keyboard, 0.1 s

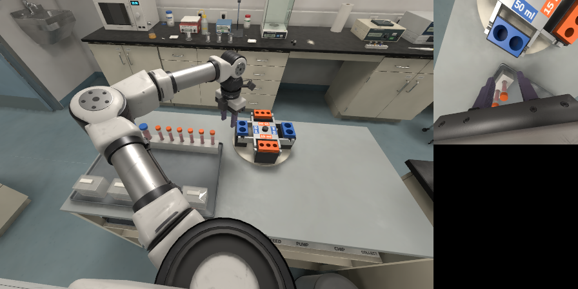R 47 450 502, 0 100 1, 65 1 -76, 44. Base. Head 6 50. Camera 611, 0 77 64, 100 0 0

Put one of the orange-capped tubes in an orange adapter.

> a6 s2 e4
